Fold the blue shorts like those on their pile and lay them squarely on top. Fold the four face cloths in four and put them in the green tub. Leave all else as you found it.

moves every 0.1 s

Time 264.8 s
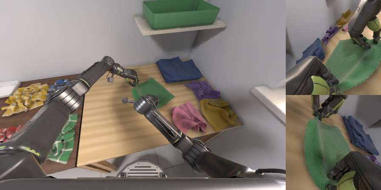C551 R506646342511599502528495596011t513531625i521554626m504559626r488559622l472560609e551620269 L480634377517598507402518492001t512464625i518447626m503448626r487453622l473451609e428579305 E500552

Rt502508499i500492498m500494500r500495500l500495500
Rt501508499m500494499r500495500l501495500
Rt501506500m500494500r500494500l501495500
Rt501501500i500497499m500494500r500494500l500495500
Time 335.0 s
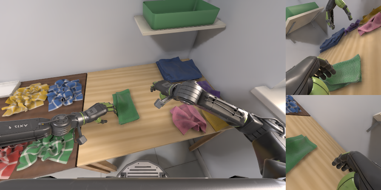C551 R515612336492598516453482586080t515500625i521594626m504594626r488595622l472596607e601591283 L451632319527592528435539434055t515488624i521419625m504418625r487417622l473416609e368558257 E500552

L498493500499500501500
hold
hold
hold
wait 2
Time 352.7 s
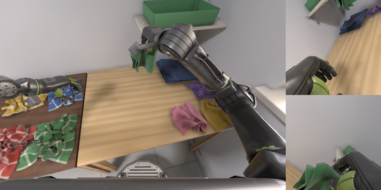C551 R500559360484586548472449582005t517543621i520563626m503562626r487555622l472556609e576576307 L413602332511598518449521417040t515481625i521426626m504426625r487426622l472424609e365550236 E500552

R521469505506502502500
R522469505506502502500
R522469505506502502500
R522470505506502501500
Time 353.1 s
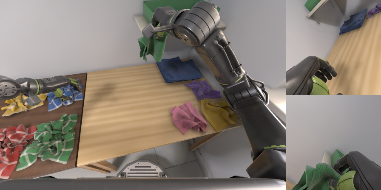C551 R509545363484581556476442578005t517543621i520564626m503562627r487555622l472556609e581570307 L413602332511598518449521417040t515481625i521426626m504426625r487426622l472424609e365550236 E500552

R522469505506502501500
R523469505506503502500
R523469505506502502500
R523470504505502502500
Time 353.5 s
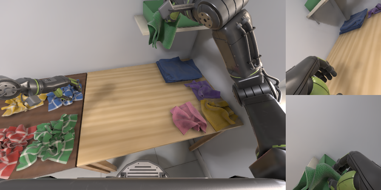C551 R519532367484576563480435573005t517543621i520564626m503562627r487555622l472556609e585565307 L413602332511598518449521417040t515481625i521426626m504426625r487426622l472424609e365550236 E500552

R524470504506502502500
R523471504506502502500
R519476504505502501500
R513482502504501501500
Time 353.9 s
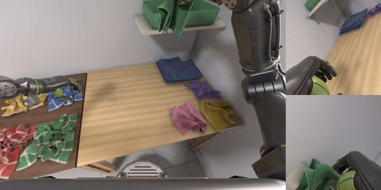C551 R527521369484571568483430569005t517543621i520564626m503562627r487555622l472556609e589561306 L413602332511598518449521417040t515481625i521426626m504426625r487426622l472424609e365550236 E500552

R508491500
hold
hold
hold
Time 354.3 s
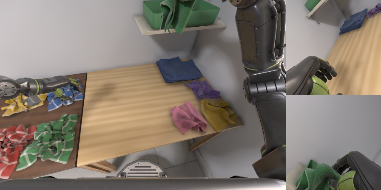C551 R528520369483570569483429568005t517543621i520564626m503562627r487555622l472556609e589560306 L413602332511598518449521417040t515481625i521426626m504426625r487426622l472424609e365550236 E500552

R501499499
R501495499e501493500 L501494499e500494501
R501487499e501486500 L501487499e500486501
R502480498e500480500 L501480499e500480501
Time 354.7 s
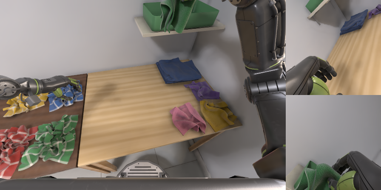C551 R528519370484571569483429568005t517543621i520564626m503562627r487555622l472556609e590561306 L413602332511598518449521417040t515481625i521426626m504426625r487426622l472424609e365551236 E500552

R501478498e499479500 L501478499e500479501
R501480499e500480500 L501480499e500479501
R501487499e500487500 L501486499e500484501
hold
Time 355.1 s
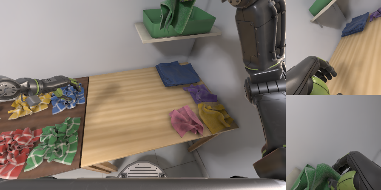C551 R528520369484571569483429569005t517543621i520564626m503562627r487555622l472556609e590560306 L413602332511598518449521417040t515481625i521426626m504426625r487426622l472424609e365550235 E500552

L501499498
hold
hold
hold
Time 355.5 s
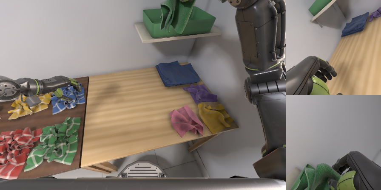C551 R528520369483570569483429568005t517543621i520564626m503562627r487555622l472556609e590560306 L413602332511598518449521417040t515481625i521426626m504426625r487426622l472424609e365550235 E500552

hold
E491490
E470467
E446440
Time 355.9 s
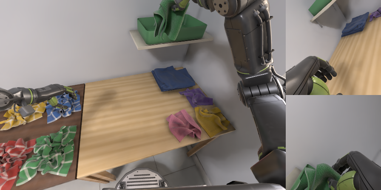C547 R518521370479571568479429567005t517543621i520564626m503562627r487555622l472556609e585561310 L406604325510598519455521413040t515481625i521426626m504426625r487426622l472424609e365552225 E496548

E433425
E440433
hold
hold
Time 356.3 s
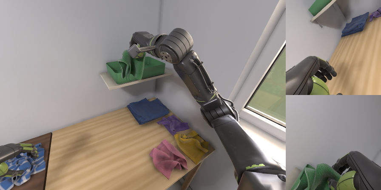C532 R486527367464570561464429560005t517543621i520564626m503562627r487555622l472556609e564567325 L387609298505598520476521405040t515481625i521426626m504426625r487426622l472424609e369558191 E483533

hold
hold
hold
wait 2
B502499500
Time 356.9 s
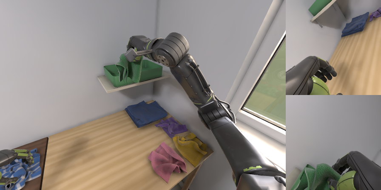C532 R484527367463570561463429560005t517543621i520564626m503562627r487555622l472556609e563567325 L386610296505598520477521405040t515481625i521426626m504426625r487426622l472424609e370558190 E482532

B510494502
B522486504
B534478506
B542473507
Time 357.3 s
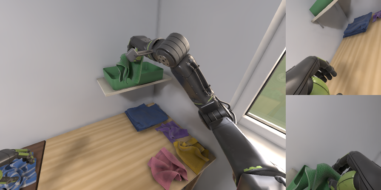C531 R485527368463570561463429560005t517543621i520564626m503562627r487555622l472556609e563568325 L387609298505598521477522405040t515481625i521426626m504426625r487426622l472424609e369558190 E482532

B547470507
B547470507
B543473507
B535478506
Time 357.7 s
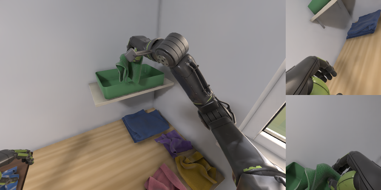C532 R484528367463571560463429560005t517543621i520564626m503562627r487555622l472556609e562567321 L386610295505598520477520405040t515481625i521426626m504426625r487426622l472424609e369558186 E482532

B524485504
B511493502
hold
hold
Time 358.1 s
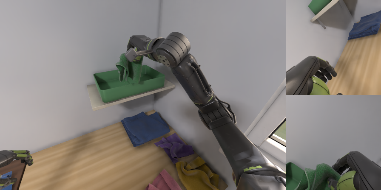C532 R484527366463570561463429560005t517543621i520564626m503562627r487555622l472556609e563567325 L386609295505598521477521405040t515481625i521426626m504426625r487426622l472424609e370559188 E482532

hold
hold
L502500504
hold
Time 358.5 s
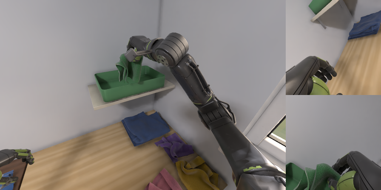C532 R484528368463571560463429560005t517543621i520564626m503562627r487555622l472556609e563568325 L386610296505598520477521405040t515481625i521426626m504426625r487426622l472424609e370558190 E482532

hold
hold
hold
R501499499
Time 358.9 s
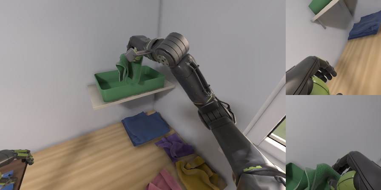C532 R484527367463570561463429560005t517543621i520564626m503562627r487555622l472556609e563567326 L386610296505598521477521405040t515481625i521426626m504426625r487426622l472424609e370558190 E482532

hold
hold
hold
hold
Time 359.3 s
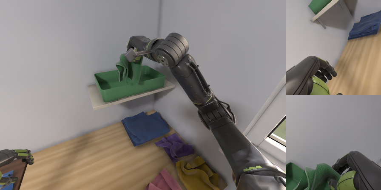C532 R484528367463571561463429560005t517543621i520564626m503562627r487555622l472556609e563568325 L386610296505598520477521405040t515481625i521426626m504426625r487426622l472424609e370558190 E482532

hold
hold
hold
R504499505
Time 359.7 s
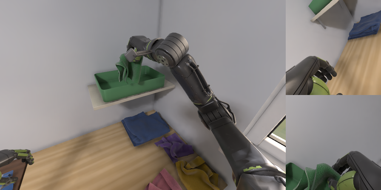C532 R484527367463570561463429560005t517543621i520564626m503562627r487555622l472556609e563568325 L386610296505598520477521405040t515481625i521426626m504426625r487426622l472424609e370558190 E482532

R506499512501500501500
R509499519502501501500
R510499524502501501500
R509500527502501501500
